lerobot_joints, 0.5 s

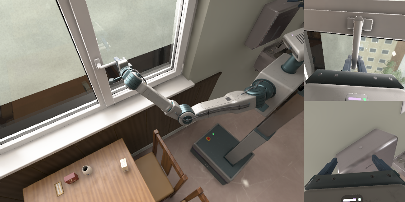R joints 57 125 129 101 -74 -110, 323 -463 1556, 85 -29 -44, -45 -82 -34, 110. L joints 64 62 57 -97 65 52, 675 760 1447, 98 -14 -14, 14 -2 99, 16. Torso joints 823. Camera -18 1076 2074, 46 -38 -80, -63 -78 2
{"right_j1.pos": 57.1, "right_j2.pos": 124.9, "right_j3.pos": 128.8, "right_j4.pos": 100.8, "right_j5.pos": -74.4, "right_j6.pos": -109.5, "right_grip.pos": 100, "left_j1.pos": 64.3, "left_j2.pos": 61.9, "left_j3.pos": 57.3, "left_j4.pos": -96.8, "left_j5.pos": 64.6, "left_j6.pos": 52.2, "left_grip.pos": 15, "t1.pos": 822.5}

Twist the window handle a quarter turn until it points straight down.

{"right_j1.pos": 56.7, "right_j2.pos": 125.1, "right_j3.pos": 128.7, "right_j4.pos": 100.7, "right_j5.pos": -74.0, "right_j6.pos": -109.4, "right_grip.pos": 100, "left_j1.pos": 64.7, "left_j2.pos": 60.8, "left_j3.pos": 56.3, "left_j4.pos": -97.5, "left_j5.pos": 64.1, "left_j6.pos": 50.7, "left_grip.pos": 0, "t1.pos": 822.5}
